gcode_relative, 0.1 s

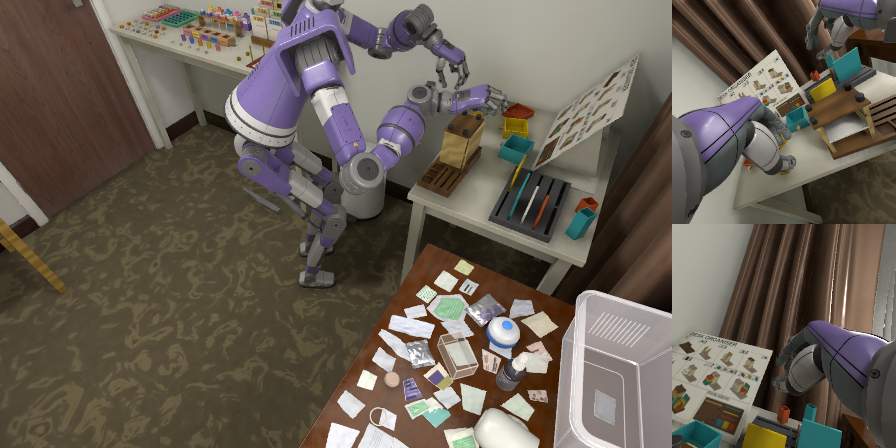R 570 -229 992, 84 1 -55, 51 -38 77, 17, tips 15 31 125, 24 62 125, 6 63 125, -10 40 66. L 503 -4 953, 16 -8 -98, -85 50 -18, 26, tips 15 -26 124, 24 -67 125, 6 -67 125, -10 -40 66. Base. Camera 93 -1183 1590, 1 68 -74, 100 -5 -3

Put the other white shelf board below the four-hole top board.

T1 G91 G1 X8.7 Y-21.2 Z0.6 A2.6 B3.2 C0.1 S16.7
